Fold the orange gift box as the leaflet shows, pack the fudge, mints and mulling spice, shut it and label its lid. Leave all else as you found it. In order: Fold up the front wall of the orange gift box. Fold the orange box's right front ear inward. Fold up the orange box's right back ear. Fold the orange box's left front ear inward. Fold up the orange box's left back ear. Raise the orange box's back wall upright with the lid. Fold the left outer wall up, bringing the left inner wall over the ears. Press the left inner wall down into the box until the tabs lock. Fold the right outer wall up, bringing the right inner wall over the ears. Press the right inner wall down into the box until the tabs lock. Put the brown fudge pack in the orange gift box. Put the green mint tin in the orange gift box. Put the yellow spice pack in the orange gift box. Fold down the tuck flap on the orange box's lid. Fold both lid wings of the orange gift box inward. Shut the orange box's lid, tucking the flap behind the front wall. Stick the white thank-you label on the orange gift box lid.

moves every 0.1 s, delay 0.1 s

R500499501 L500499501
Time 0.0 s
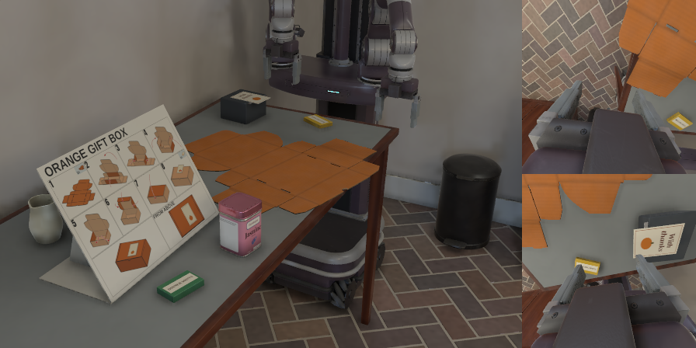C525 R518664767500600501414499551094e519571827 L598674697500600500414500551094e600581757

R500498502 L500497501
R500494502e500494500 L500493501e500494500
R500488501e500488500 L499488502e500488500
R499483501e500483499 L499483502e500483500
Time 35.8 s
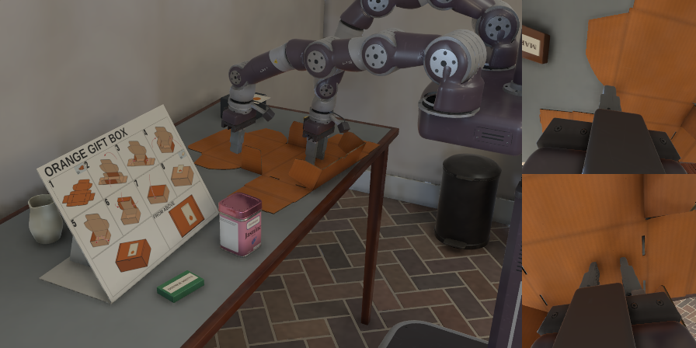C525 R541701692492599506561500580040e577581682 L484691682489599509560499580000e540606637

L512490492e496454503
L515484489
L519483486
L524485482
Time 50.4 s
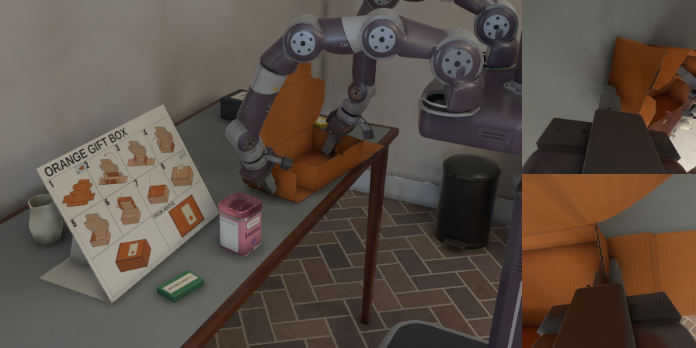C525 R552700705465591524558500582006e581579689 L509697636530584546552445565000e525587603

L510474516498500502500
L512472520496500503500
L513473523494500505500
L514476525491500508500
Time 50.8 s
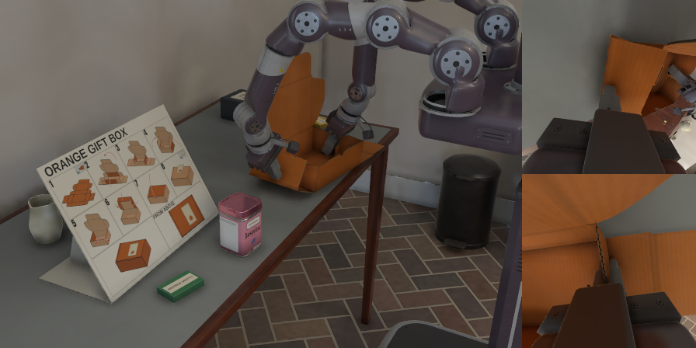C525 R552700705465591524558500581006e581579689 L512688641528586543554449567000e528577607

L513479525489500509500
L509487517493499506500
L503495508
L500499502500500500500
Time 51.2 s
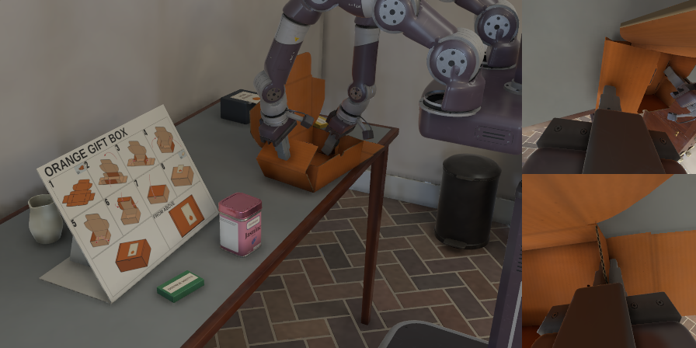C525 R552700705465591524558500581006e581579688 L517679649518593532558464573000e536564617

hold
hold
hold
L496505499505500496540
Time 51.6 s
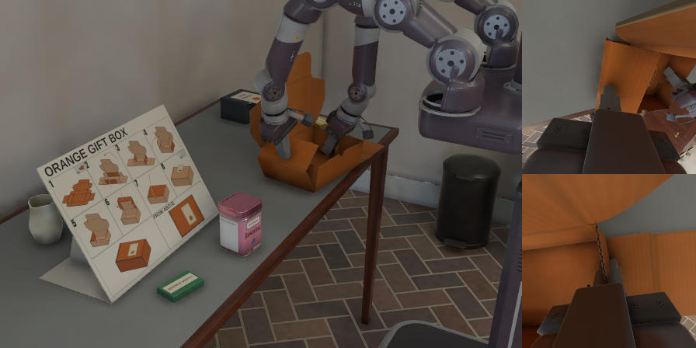C525 R552700705465591524558500581006e581579688 L517679649518593532558464573000e536563617

L492510496510500492540
L490513494513500490540
L492511495513500490519
L502506505509499494500
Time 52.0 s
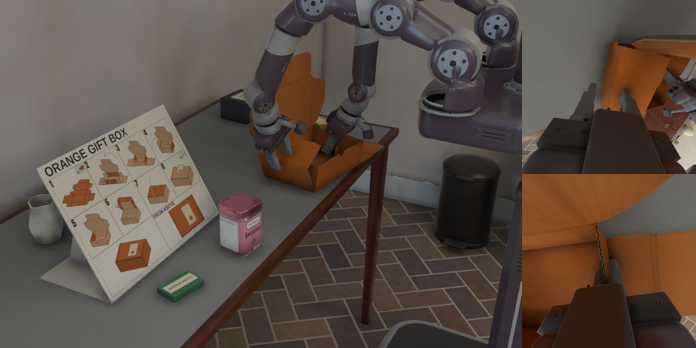C525 R552700705465591524558500582006e581579688 L515682648527587542554450568046e531571612

L512500517504499497500
L517497523
L517497522
L515498519499500502500
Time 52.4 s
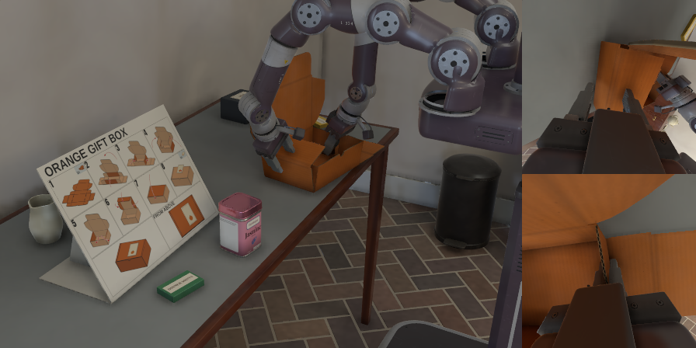C525 R552700705465591524558500582006e581579689 L518683652533581549550441563055e530575613

L513499516497500503500
L510501511492500506500
L505503506488500509500
L502505503486500511500
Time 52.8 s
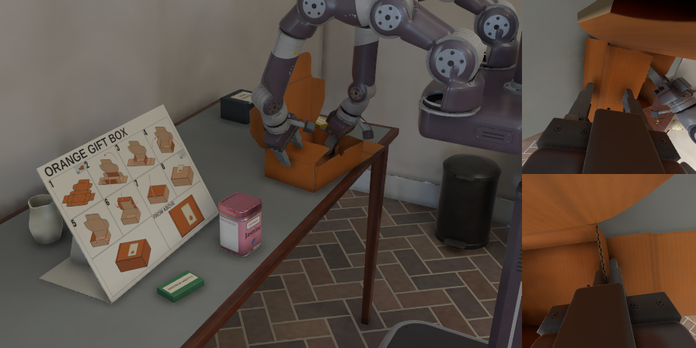C525 R552700705465591524558500582006e581579688 L524683659527586542554450568055e536570622

L501507502486500511500
L501510502486500511500
L501514501485500512500
L500519500485500511500
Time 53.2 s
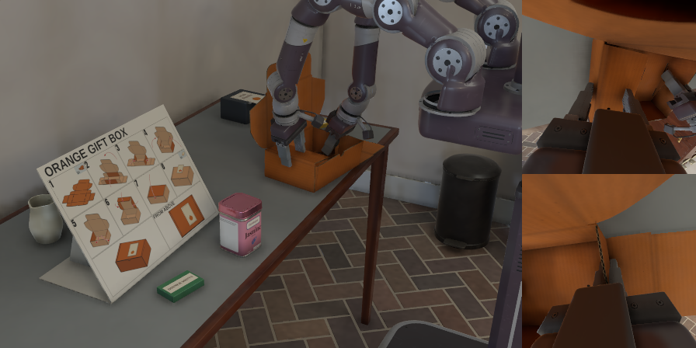C525 R552700705465591524558500581006e581579688 L524685660514596526559471575055e541567628

L499523499486500511500
L497524497489500510500
L494523494493500508500
L490516492500499509500
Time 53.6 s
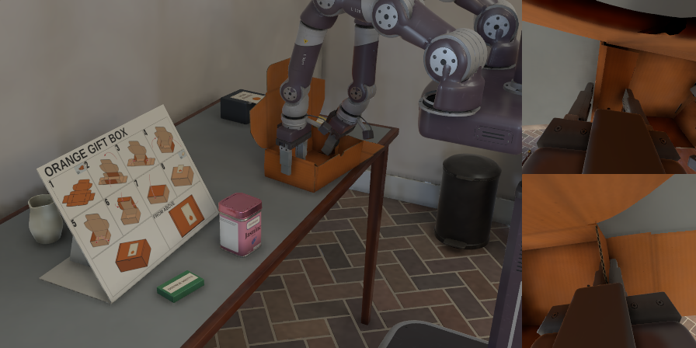C525 R552700705465591524558500582006e581578688 L523695659498600506562496578055e544574638

L490509493507499512500
L493503496510500513500
L497500497509501512500
L499499498506500508500
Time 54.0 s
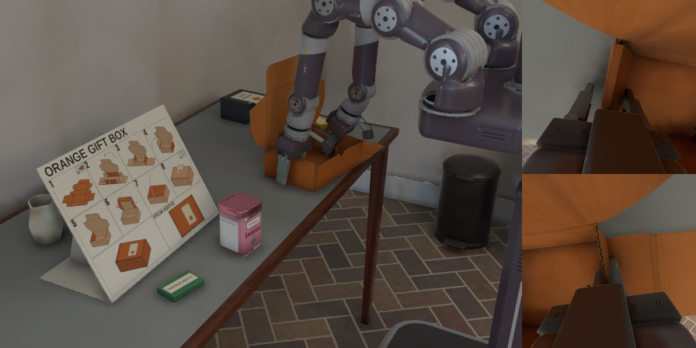C525 R552700705465591524558500582006e581579688 L520699657484598514562499578056e544575637

hold
hold
hold
L500498500504500506460
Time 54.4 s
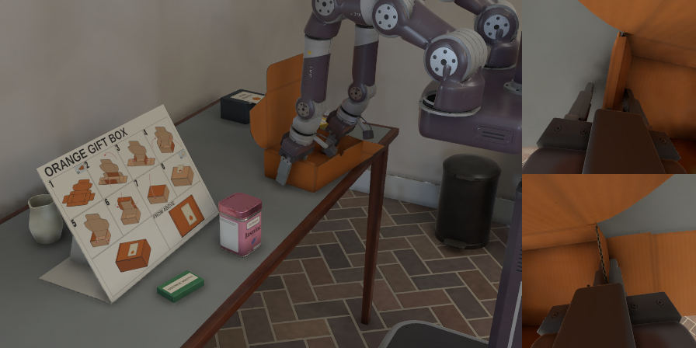C525 R552700705465591524558500582006e581579688 L520699656477596519562499578056e544575637

L500495500508500511460
L500495500506500508470
hold
L501499501
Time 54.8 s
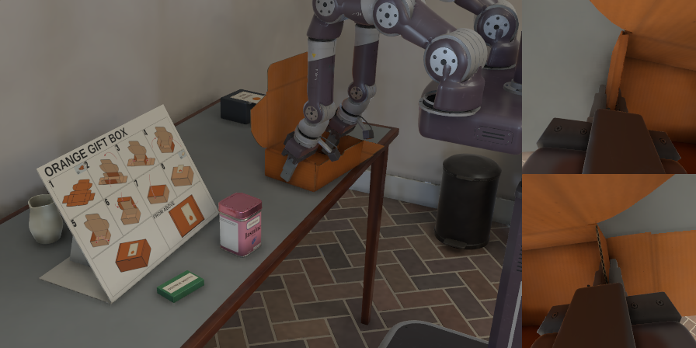C525 R552700705465591524558501582006e581578689 L520698656468592525562500579014e544575636

L501500501
L501500501501501501495
hold
hold
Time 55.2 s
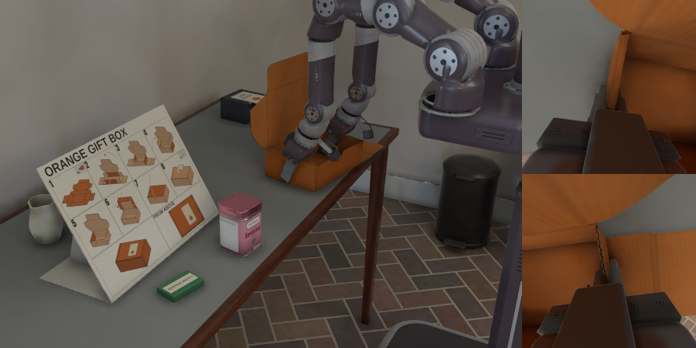C525 R552700705465591524558501582006e581578689 L520698656468591525562500579013e544575637

L501501501501500501507
L501503501
L501504501
L501506502
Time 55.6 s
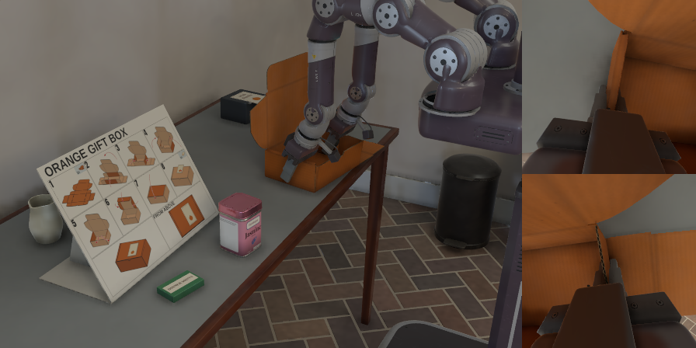C525 R552700705466591524558500582006e581579688 L520698656468591525562500579013e544576637

L501508502
L501510501
L501512501
L501514501
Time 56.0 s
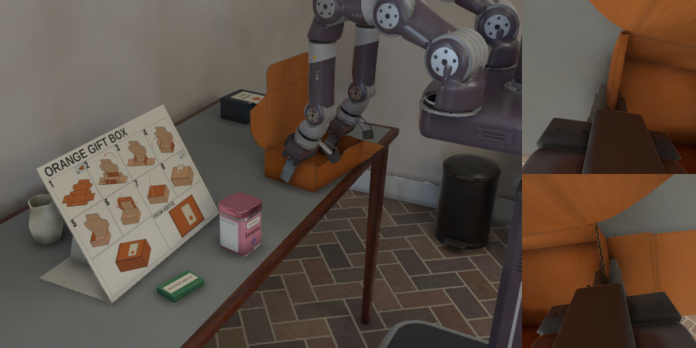C525 R552700705465591524558500582007e581579689 L520698656467591525562500579014e544576637

hold
hold
hold
hold
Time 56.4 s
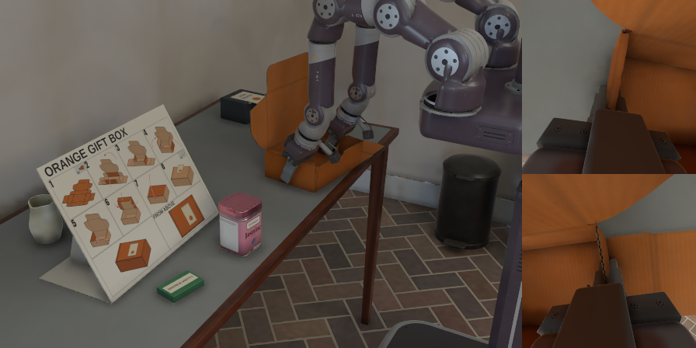C525 R552700705465591524558500582007e581579689 L520699656468591525562500579013e544577637

hold
L501513502
L501514502
L501515502
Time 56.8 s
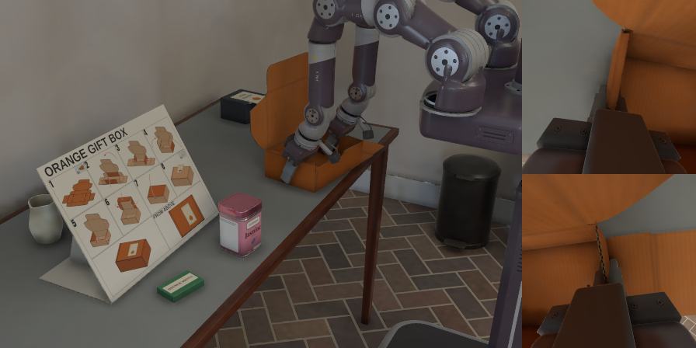C525 R552700705465591524558500582007e581579689 L520699656468591525561500579014e544577637

L501516502501501501500
Le501515498
hold
hold
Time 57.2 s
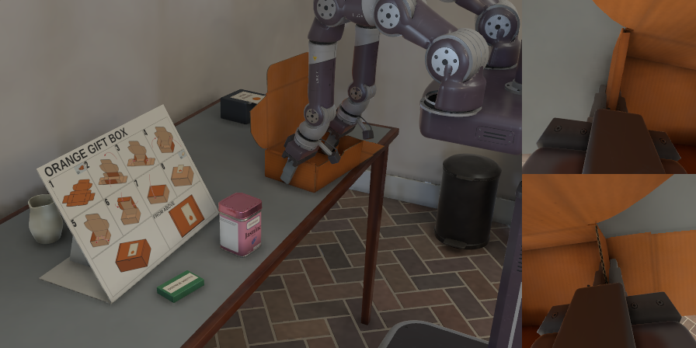C525 R552700705465591524558500582007e581579689 L520699656468592525561500579014e544577637

hold
hold
hold
hold
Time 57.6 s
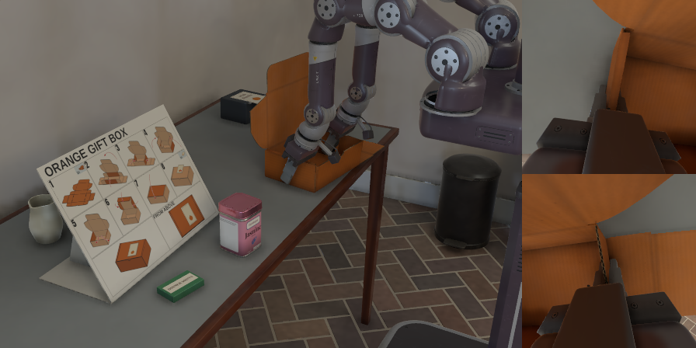C525 R552700705465591524558500582007e581579689 L520699656468592524561500579014e544577637

hold
hold
hold
hold
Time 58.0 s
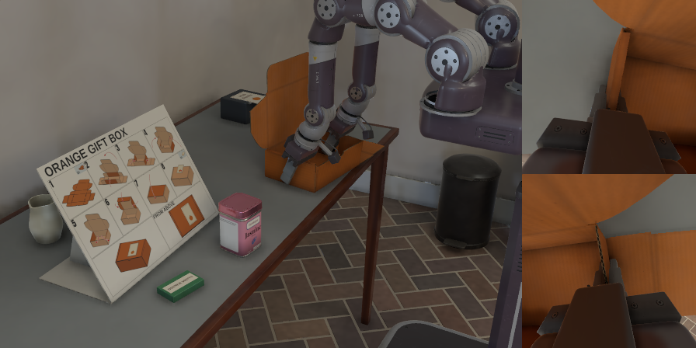C525 R552700705465591524558500582007e581579689 L520699656468592524561500579014e544577637

hold
hold
L500515501
hold
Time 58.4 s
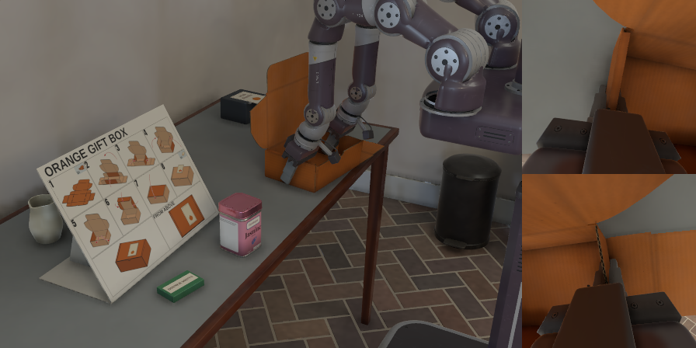C525 R552700705465591524558500582007e581579689 L520699656468592524561500579014e544577637

L500516501
hold
L500517501
hold
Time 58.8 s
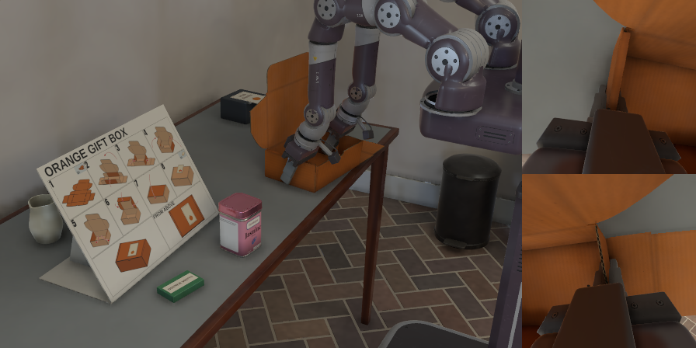C525 R552700705465591524558500582007e581579689 L520699656468592524561500579014e544577637

hold
hold
hold
hold
